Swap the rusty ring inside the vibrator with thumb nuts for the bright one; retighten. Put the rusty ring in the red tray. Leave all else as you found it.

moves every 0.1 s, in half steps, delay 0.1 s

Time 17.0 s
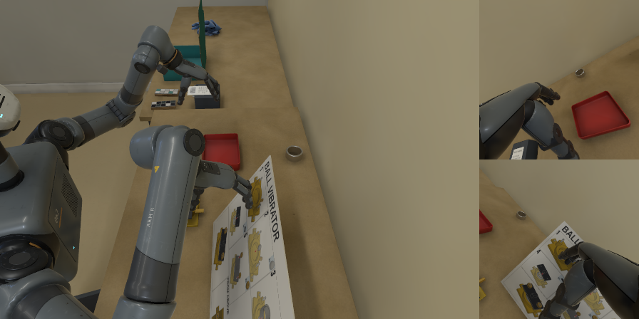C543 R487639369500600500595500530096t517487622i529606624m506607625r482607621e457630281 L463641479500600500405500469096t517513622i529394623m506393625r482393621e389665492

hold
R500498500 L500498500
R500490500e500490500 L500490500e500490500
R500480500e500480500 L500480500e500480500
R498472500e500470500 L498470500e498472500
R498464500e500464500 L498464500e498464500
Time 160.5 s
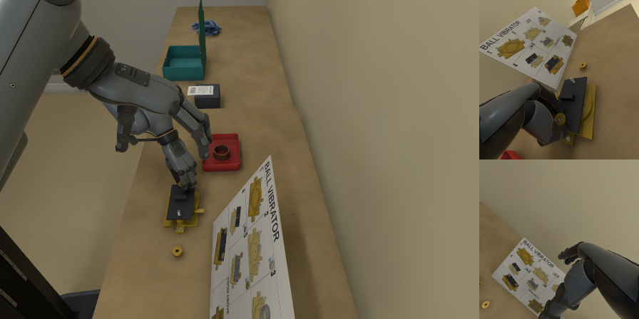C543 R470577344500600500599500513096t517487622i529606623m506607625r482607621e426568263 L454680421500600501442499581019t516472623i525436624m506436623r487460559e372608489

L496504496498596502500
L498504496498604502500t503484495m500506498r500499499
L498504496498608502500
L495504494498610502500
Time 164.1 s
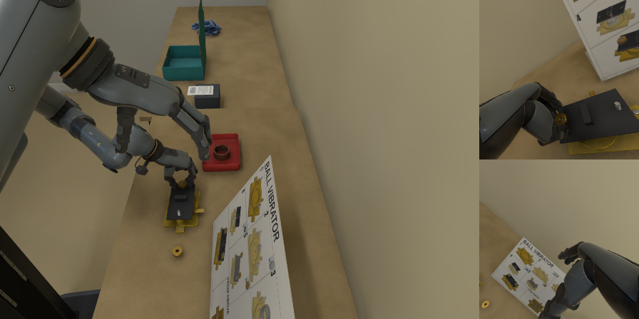C543 R470577343500600501599500513096t517487622i529606623m506607625r482607621e426568263 L454680420499600500403499476020t517472623i525435625m506436624r487460562e356640468

L500500498500598498500t502478493i499512497
L500500498498600498500i499513496m500510496r500499497
L500502496498598500500
L498502496498594500500r500499498
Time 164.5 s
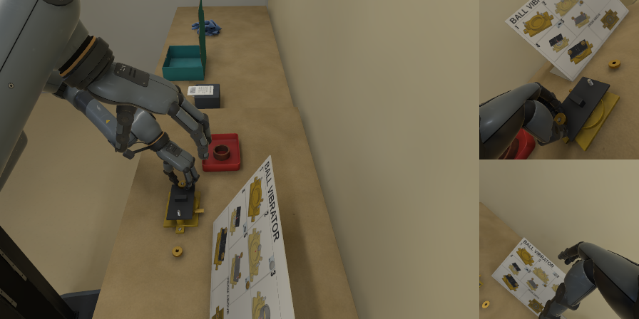C543 R470577344500600500599500513096t517487622i529606623m506607625r482607621e426568263 L454680421500600501412499547019t516471623i525436625m506436624r487459559e362619485

L498504496498592502500
L498504496500590502500t504477493i499511497r500499499e567456507
L496504496498590502500t503478493i499510497m500508497
L496504496498596502500t503477492i499511497m500508497r500499499
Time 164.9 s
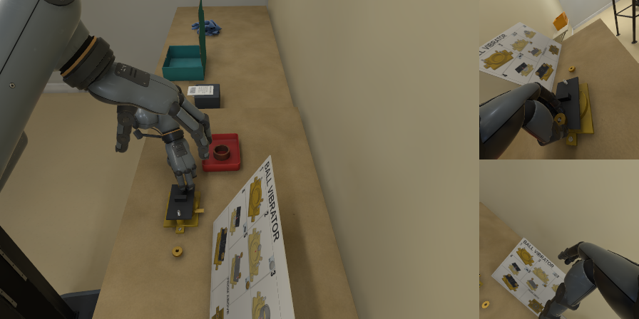C543 R470577344500600500599500513096t517487622i529606623m506607625r482607621e426568263 L454680421500600502461499592019t517472623i525436624m506437624r487458557e376608488

L496504496498600502500
L498502496498600502500t501477492
L497502494498600502500
L497502494500602502500t497478492
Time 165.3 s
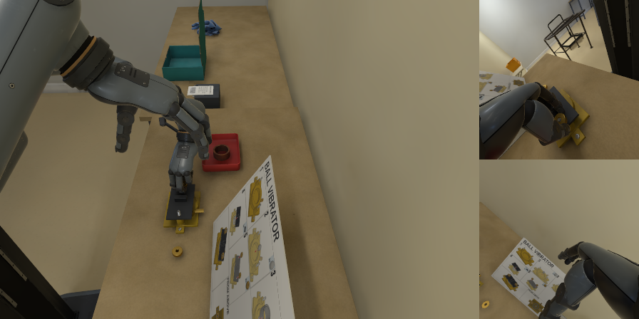C543 R471577344500600500599500513096t517487622i529606623m506607625r482607621e426568263 L454680421500600500533500594018t521471623i525437624m506437624r486457556e392611480

L499500494500592500500
L501500494500562500500
L505500489500534500500t493480493i500504498m500510496
L505500487500526500500
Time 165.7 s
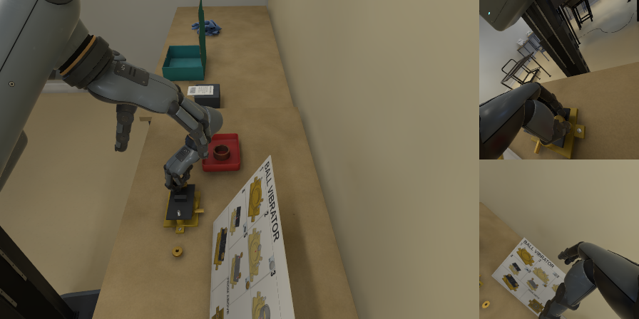C543 R470577344500600500599500513096t517487622i529606623m506607625r482607621e426568263 L453680422500600500579500561013t524468622i525441623m506436624r486457556e401612473

L500500498500494500500t491482493 B500500500
hold
L501500494t490483493
Lt492483494i500502500m500513495
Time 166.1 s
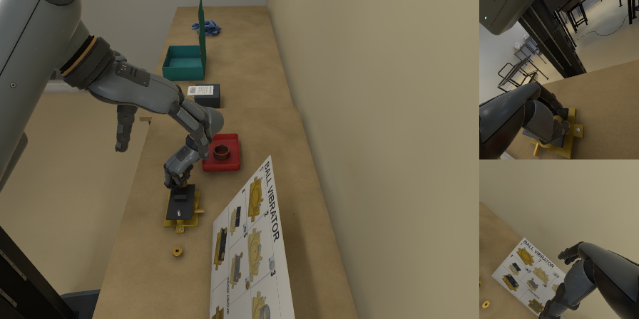C543 R470577344500600500599500513096t517487622i529606623m506607625r482607621e426568263 L453680423500600500577501564012t521467622i524443622m506435624r486457556e400612474

hold
L502500498500500500500
hold
L503500494t494485494i500503499
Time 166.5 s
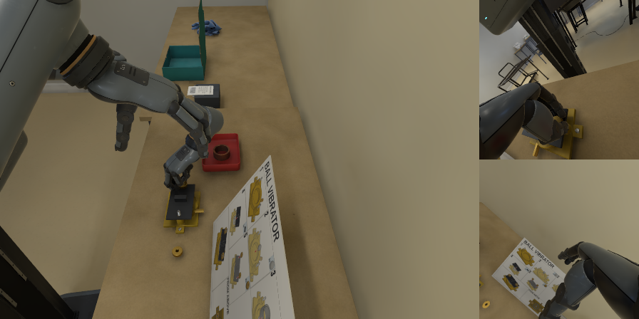C543 R470577344500600500599500513096t517487622i529606623m506607625r482607621e426568263 L452680424499600499577501564011t518466622i524444622m506434624r486457556e399612474

hold
Lt496489496i500501499m500509496
L505500489t499497499i500499500m500503499
L506500485t500501500i500497501m500499500
Lt500501500i500497501m500499500
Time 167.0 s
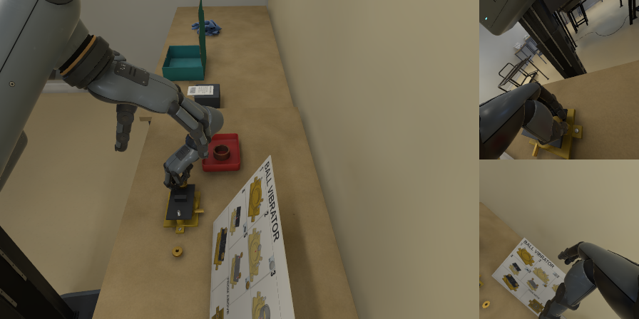C543 R470577344500600500599500513096t517487622i529606623m506607625r482607621e426568263 L453680423499600499577501564012t520468622i524445622m506434624r486457556e400612474

Lt498501500i500496501m500498500
L503498492t497501500i500496501m500498500
L503496492502496498500t496507500i501490501m500494500r500501502
L503488494502482498500t495510500i501485501m500494500r500501505
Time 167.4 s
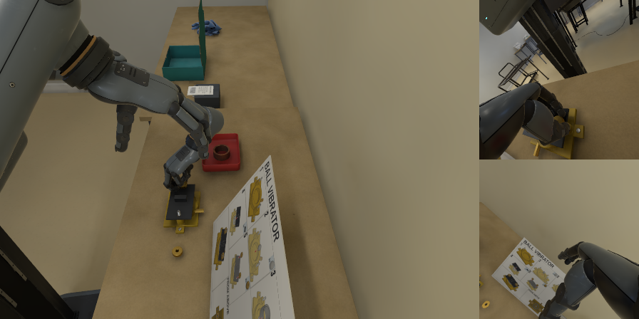C543 R470577344500600500599500513096t517487622i529606623m506607625r482607621e426568263 L453680422500600500576500565021t520472623i525439623m506431625r486457557e400612474

L500480496502466500500t495506500i501488501m500499500r500501505
L498470498500452500500t497508500i501490501m500496500r500501505
L497468492500446500500t500506501i501494501m500496500r500501505
L500476466500446500500t501504501r500501505e474490521
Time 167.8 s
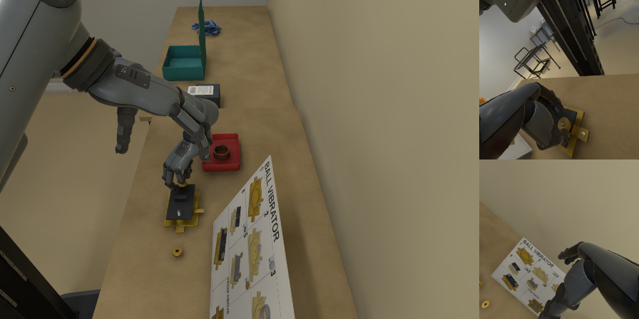C543 R470577344500600501599500513096t517487622i529606623m506607625r482607621e426568263 L453674421500600500551500586040t515482623i526425624m506425625r487459563e393610479

R500500502 L503488437500448500500m500498500
L507496419500452500500t501500500
L509498413500454500500
R500500496 L506500411500454498500
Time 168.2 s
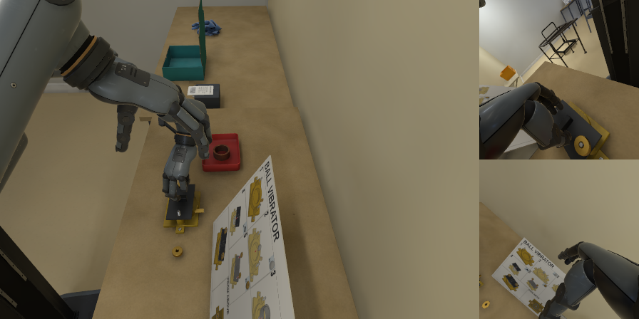C543 R471577344500600500599500513096t517487622i529606623m506607625r482607621e426568263 L455672405500600501516499599043t517483624i526424625m506423625r487460566e392612479

L504500411498454498500
L504498411498454498500
L506498411500454498500
L508498411500454498500
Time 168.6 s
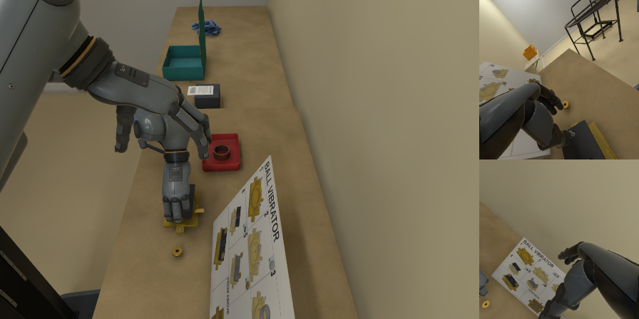C543 R470577344500600500599500513096t517487622i529606623m506607625r482607621e426568263 L456672386500600501481499598043t517483624i526423625m506423625r487460566e394618474

L509502415500456498500
R500500500 L506516429500464498500
L503530449500474498500
L501538476
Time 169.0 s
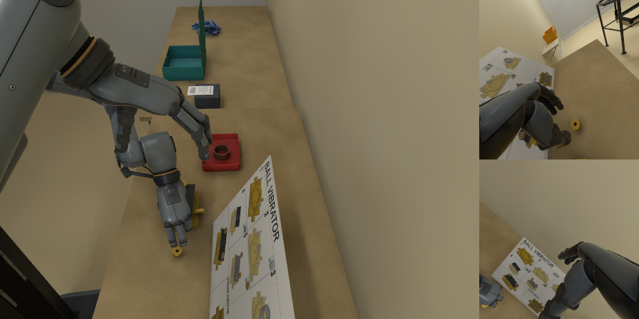C543 R470577344500600500599500513096t517487622i529606623m506607625r482607621e426568263 L457676370499600501455499589043t517483624i526423625m506423625r487460566e397628464

L501536494500496498500
L500520500
hold
L500500500
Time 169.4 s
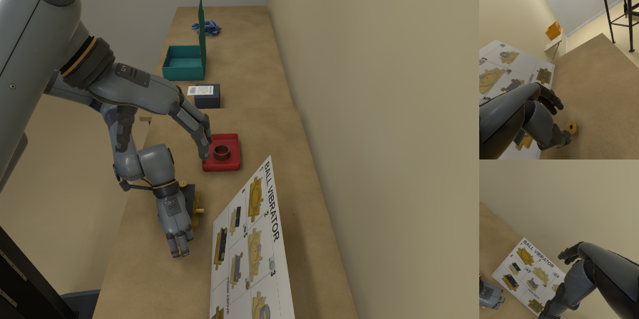C543 R470577344500600500599500513096t517487622i529606623m506607625r482607621e426568263 L458681369500600500454500589043t517483624i526423625m506423625r487460566e395630463

hold
L498504500t500499500i500501500m500501500
L496514504
L495524509498500500500
L497534506
L498538502t500497500i500503500m500503500
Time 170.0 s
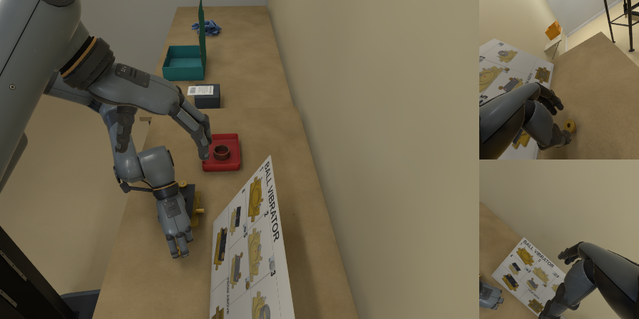C543 R470577344500600500599500513096t517487622i529606623m506607625r482607621e426568263 L457686370500600500454500589042t517482624i526424625m506424625r487460566e393631463

L500532500t500491500i499509500m500509500
L500524500t500488500i499512500m500512500
L500512498t500498500i500501500m500501500
Lt500493499i500503499m500503499r500500499
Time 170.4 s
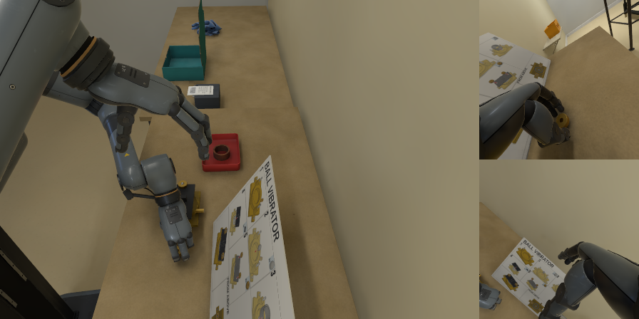C543 R470577344500600500599500513096t517487622i529606623m506607625r482607621e426568263 L457691370500600500454500589024t517474624i525433625m506434625r487460566e393633462

Lt500501500i500501500m500501500r500500501
Lt500494499i499506499m500506499r500500499
Lt501490497i499508498m500507498r500500497
Lt501485496i499508498m500507498r500500497
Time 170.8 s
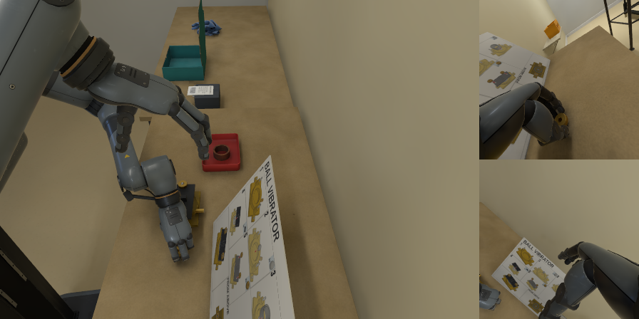C543 R470577344500600500599500513096t517487622i529606623m506607625r482607621e426568263 L457691370500600500454500589021t517473623i525435624m506435624r487460565e393633462

L500496500500498500500r500500497
L500478502500486500500t501486496i499507498m500506498r500500497
L500458502500474500500t502486496i499508498
L500446502500466500500r500500497
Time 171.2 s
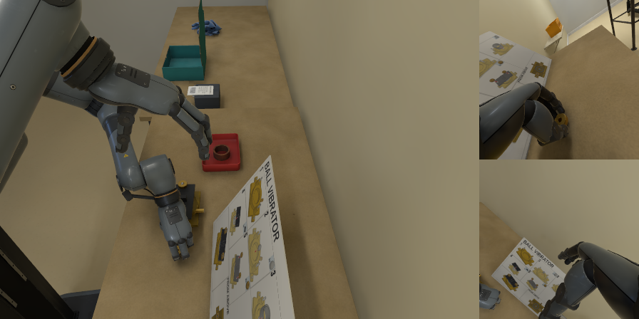C543 R471577344500600500599500513096t517487622i529606623m506607625r482607621e426568263 L457686371500600500445500583020t516471623i525435624m506435624r487460561e391634462

L498440502500460500500r500500497
L499440508500452500500
L500446518500442500500
L498462534500430502500m500507497r500499498
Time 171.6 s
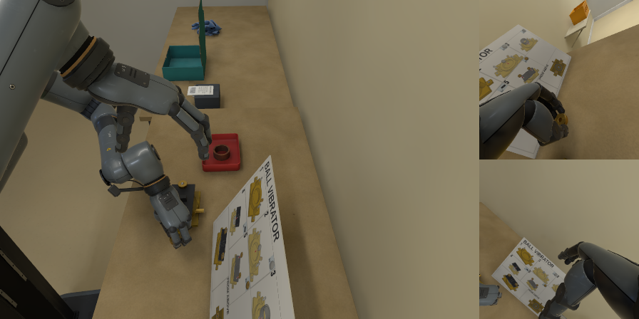C543 R470577344500600500599500513096t517487622i529606623m506607625r482607621e426568263 L457674372500600499419501558020t517471623i525435625m506435624r487460559e386639460

L497480549500422502500
L496492557500416500500
L495498561502414500500r500499499e468528467
L494500559502418502500e478524464
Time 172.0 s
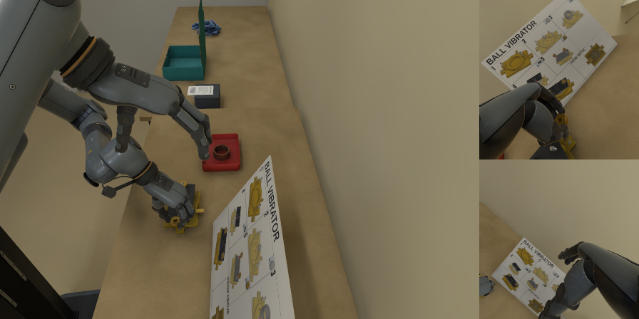C543 R470577344500600500599500513096t517487622i529606623m506607625r482607621e426568263 L456671382500600499400500508019t517471623i525435625m506436624r487459557e377646454

L496502555502424502500e484522462
L497504543502440502500e490518467
L497502528502460502500e495512476
L498502514502480500500e501506488
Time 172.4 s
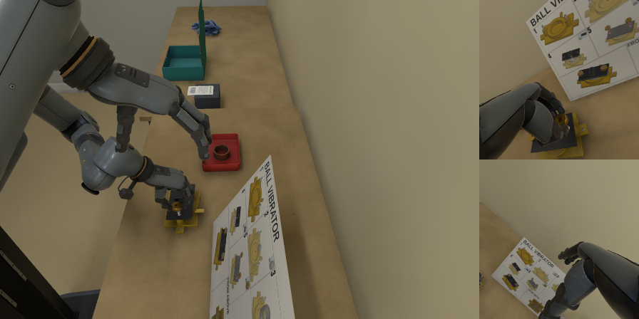C543 R470577344500600500599500513096t517487622i529606623m506607625r482607621e426568263 L455671394500600499410500456019t517471623i525435625m506436624r486458556e374650447

hold
hold
hold
L500502498
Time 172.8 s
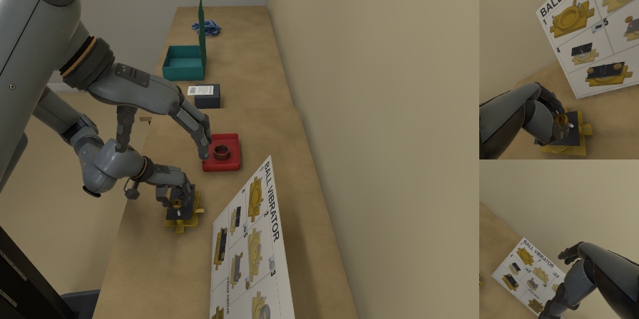C543 R470577344500600500599500513096t517487622i529606623m506607625r482607621e426568263 L455671394501600500411501454019t517471623i525435624m506436624r486458556e374650447

L502506498
L502510498
L500512498
L500512500
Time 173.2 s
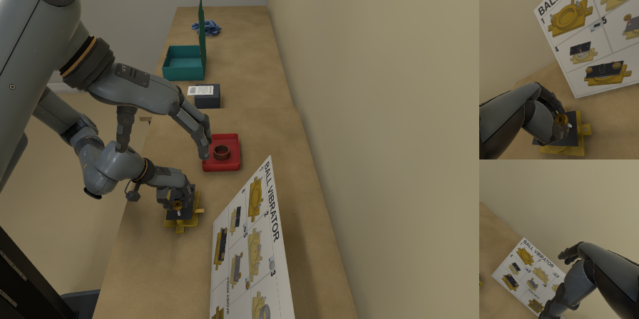C543 R470577344500600500599500513096t517487622i529606623m506607625r482607621e426568263 L455673394501600500411500454019t517471623i525435625m506436624r486458556e374650446

L500512500
L500510500
L500510500
L500512500
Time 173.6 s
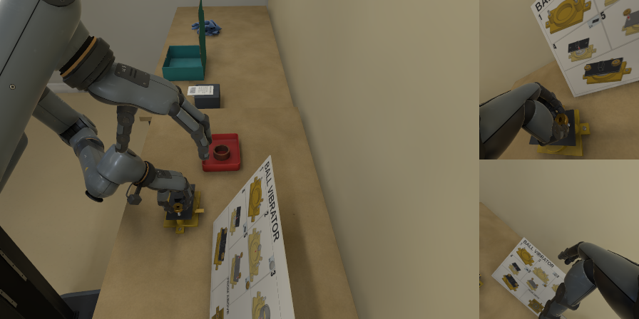C543 R470577344500600500599500513096t517487622i529606623m506607625r482607621e426568263 L455676394500600500411500454019t517471623i525435624m506436624r486458556e373650446

L498512500
L498510500
L500510500
L500510500
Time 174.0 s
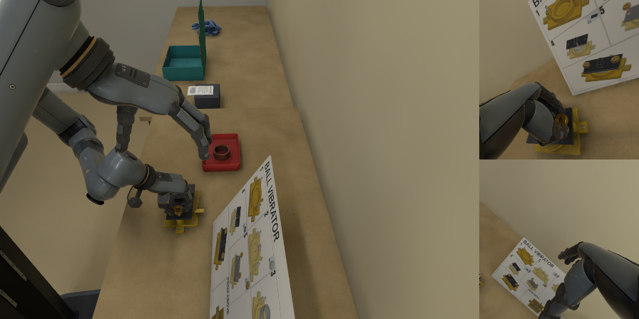C543 R470577344500600500599500513096t517487622i529606623m506607625r482607621e426568263 L455679394500600500411500454019t517471623i525435624m506436624r486458556e372650447

L500510500
L500506500
L500500500
hold
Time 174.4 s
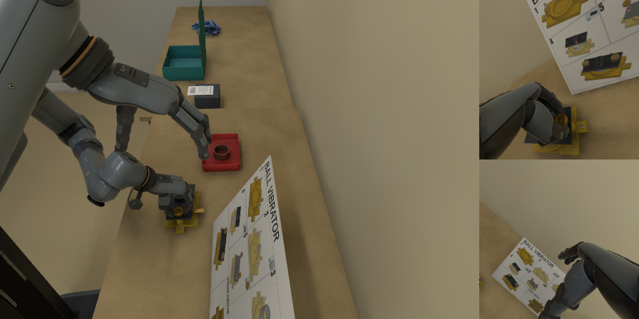C543 R470577344500600500599500513096t517487622i529606623m506607625r482607621e426568263 L455679394501600500411501454019t517472623i525435624m506436624r486458556e372650447

hold
hold
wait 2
L500500498500532500500
L500502498500566500500t501484496i499509498r500499500
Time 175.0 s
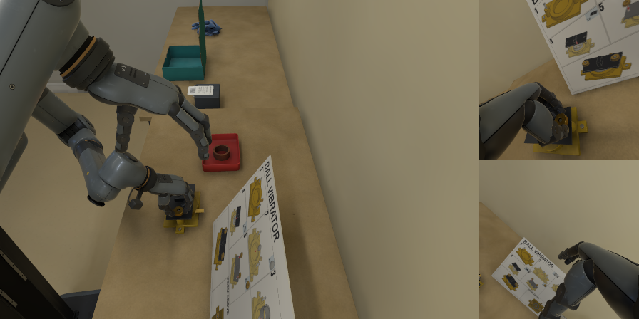C543 R470577344500600501599500513096t517487622i529606623m506607625r482607621e426568263 L455679394500600500407500463019t517472623i525436624m506436624r486458556e371649450

L500502498500588500500m500507498
L500502498500602500500e505436598
L500502496500610500500t502483495
L500504496500610500500
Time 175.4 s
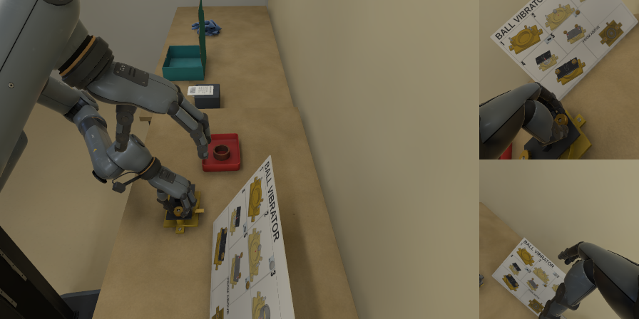C543 R470577344500600500599500513096t517487622i529606623m506607625r482607621e426568263 L455679394500600501406500535019t516472623i525436625m506436624r486457556e373636469

L497504494498606500500
L497506494498604500500
L498506496498600502500
L498506496500596502500
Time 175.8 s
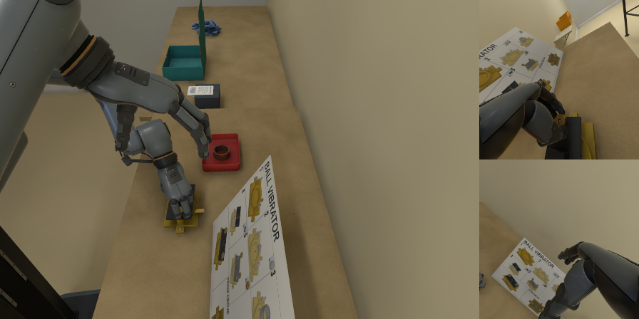C543 R470577344500600500599500513096t517487622i529606623m506607625r482607621e426568263 L455679395501600500458500591019t515473623i525438624m506437624r486457556e387616480

L498508496500598502500
L497506494500606502500e574492456
L497506494500612502500
L497506494500612504500
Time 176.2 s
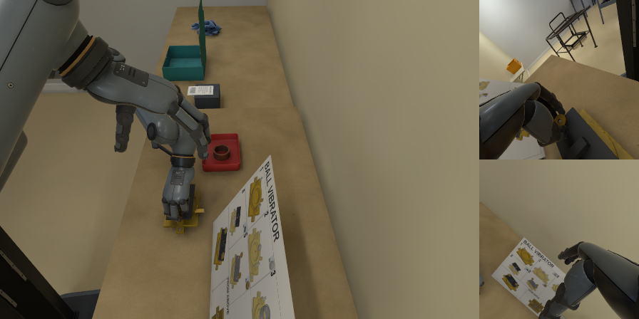C543 R470577344500600500599500513096t517487622i529606623m506607625r482607621e426568263 L455679395502600500534499594019t516474623i525438624m506438623r486457556e402611472

L497506494500604504500t502482495i500506498m500504499
L497506494500588502500
L497504492502560502500t501491498i500503499m500502499
L495504492502530502500t499500500i500501500m500499500
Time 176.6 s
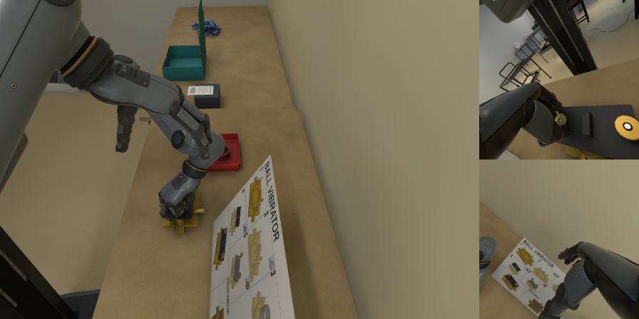C543 R470577344500600500599500513096t517487622i529606623m506607625r482607621e426568263 L455679394501600499585500553020t519475624i525437624m506439623r486457556e413611460

L495504492502492502500t499501500i500499500
L495504494502454502500t498501499i500498500m500497500
L496502496502424500500t499500499i500497500m500497500e457504551
L496502498500404500500t499500499i500497500m500496500
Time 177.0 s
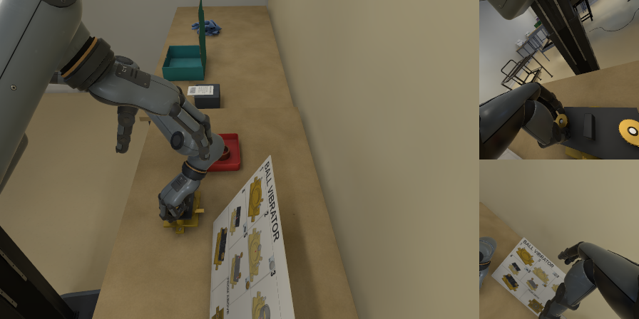C543 R471577343500600501599500513096t517487622i529606623m506607625r482607621e426568263 L455680393501600500557499582028t516480623i525435624m506436623r486457556e409612465

L496500500500394502500t501501500i501493500m500494501r500502504
L496500502500388502500m500494501r500503506
L498500500500390500500m500495501r500503507
L498498498498394500500t500499500r500501506e419532531
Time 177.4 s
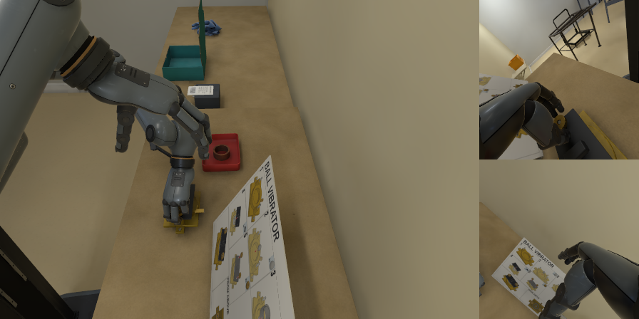C543 R470577344500600501599500513096t517487622i529606623m506607625r482607621e426568263 L455680394500600501479499598035t517480623i526429624m506429624r487460563e394612478

L500496496498398498500t500498500r500500504
L502496498498398498500r500500503e420576489
L502498500498396498500
L502498502500392498500r500500501
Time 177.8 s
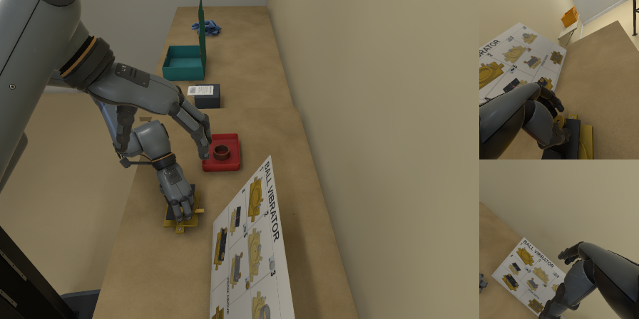C543 R470577344500600500599500513096t517487622i529606623m506607625r482607621e426568263 L455680393499600500423500564033t517478623i526429624m506429624r487460566e377627476

L504498504500388500500
L504498502500386500500
L502500502502390500500t500497500i500502500m500503500
L500498502502404500500t500495500i500504500m500505500e506552405
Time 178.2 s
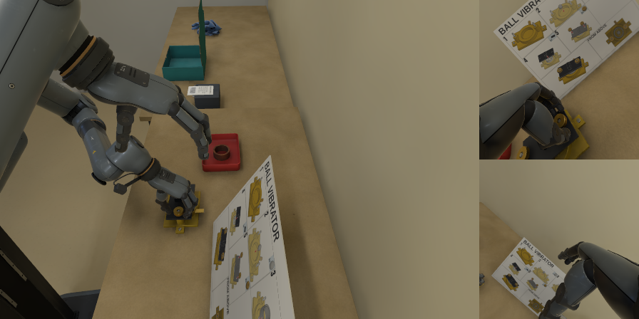C543 R470577344500600500599500513096t517487622i529606623m506607625r482607621e426568263 L455680394499600499401499488032t517478623i526429624m506429624r487460567e370646457

L498498502502424500500
L500498500502456500500t500496500i500504500m500505500
L500500500t500496500i500504500m500499500
Lm500499500
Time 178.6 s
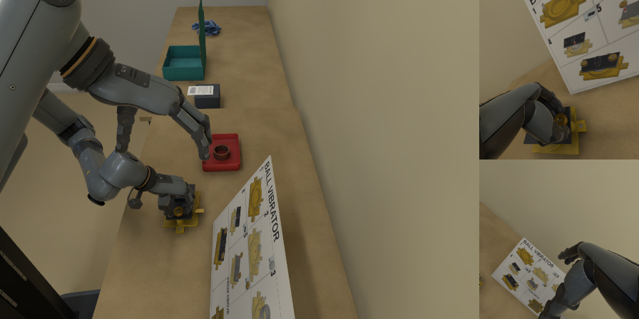C543 R471577344500600500599500513096t517487622i529606623m506607625r482607621e426568263 L455680393500600500411500455023t517473624i525434624m506432625r487460567e372651446

Lt500500499i500499500m500502499
L498500500500506500500t500494498i500502499m500506498r500500498
L500500500500532498500t500492498i500504499m500507498r500500497
L500500500500564498500t500493499m500505499
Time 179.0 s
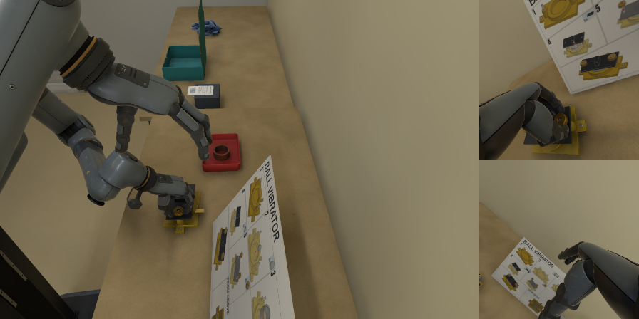C543 R471577344500600501599500513096t517487622i529606623m506607625r482607621e426568263 L455680393500600500407500464021t517472623i525434624m506434624r487460565e371650450

L498500500500588500500t500491498i500504499m500505499r500500497e496450593
L498500500500604500500t501489497m500506498r500500497
L500502498500610498500t501488497i500504499m500507498
L500502498500610498500t501487496i500505499m500508497r500500497
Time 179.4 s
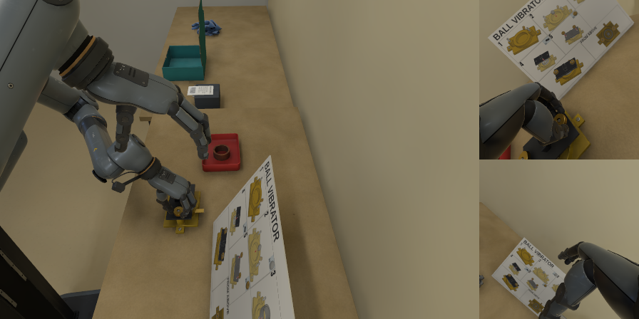C543 R470577344500600500599500513096t517487622i529606623m506607625r482607621e426568263 L455680394500600501407500537020t518471623i525436624m506434624r487460562e372636470

L500502496500608500500t501485496i500505499m500508497
L500502496498602500500r500500497
L500504496498600502500t501484495r500499498
L500504496498602502500r500499498
